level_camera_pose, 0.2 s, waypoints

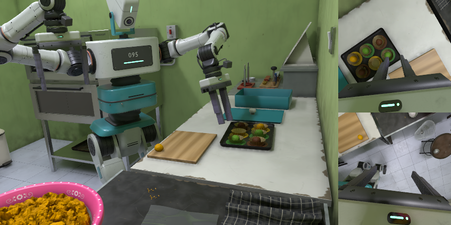R -353 145 932, 0 100 0, -83 0 -56, 128. L 191 334 1024, 20 96 -22, -73 0 -69, 41. Base. Camera 438, -2 28 96, 100 7 0
R412536483500600500417500444128 L548584506520596478427500431041 B500500500

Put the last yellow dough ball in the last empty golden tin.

L535582504520596478426500432041
